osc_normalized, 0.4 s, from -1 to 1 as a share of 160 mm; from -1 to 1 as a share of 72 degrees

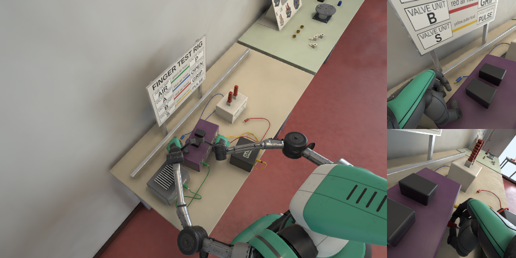R 623 27 39, 25 13 -96, 51 -86 2, 0, tips 12 36 106, 18 57 110, 6 45 63, -10 42 56, -22 41 51. L 689 181 92, 2 -42 -91, -100 -1 -2, 12, tips 21 -27 103, 17 -66 108, 7 -44 74, -10 -40 66, -21 -39 60. Base. Camera 149 412 1185, 47 -26 -85, -54 -84 -5

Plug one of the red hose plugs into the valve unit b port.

[0.000, 0.000, 0.004, 0.048, 0.029, -0.003, 1.00, 0.000, 0.000, 0.000, 0.000, 0.000, 0.000, 0.000, 0.000, 0.000, 0.000, 0.000, 0.000, 0.000, 0.000, 0.000, 0.000, 0.000, 0.000, 0.000, 0.000, 0.000, 0.59, 0.000, 0.000, 0.000, 0.000, 0.000, 0.000, 0.000, 0.000, 0.000, 0.000, 0.000, 0.000, 0.000, 0.000, 0.000, 0.000, 0.000, 0.000]
